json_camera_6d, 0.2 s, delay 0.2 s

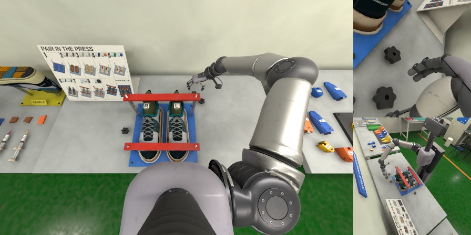R 113 -173 700, -1 40 92, -99 -14 5, 62, tips 13 2 105, 19 76 105, 5 77 106, -9 34 55. Base. Head 0 66. Camera 1441, 0 -41 -91
{"arm": {"position": [0.113, -0.173, 0.700], "rotation": [-0.145, 0.906, -0.398, -0.989, -0.135, 0.053], "gripper": 0.062, "thumb": [0.013, 0.002, 0.105], "index": [0.019, 0.076, 0.105], "middle": [0.005, 0.077, 0.106], "ring": [-0.009, 0.034, 0.055]}, "base": [0.000, 0.000, 0.000], "head": [0.000, 1.151]}

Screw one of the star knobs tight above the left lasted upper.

{"arm": {"position": [0.111, -0.167, 0.714], "rotation": [-0.387, 0.842, -0.375, -0.922, -0.353, 0.160], "gripper": 0.049, "thumb": [0.013, 0.009, 0.105], "index": [0.019, 0.071, 0.105], "middle": [0.005, 0.073, 0.106], "ring": [-0.009, 0.034, 0.055]}, "base": [0.000, 0.000, 0.000], "head": [0.002, 1.150]}
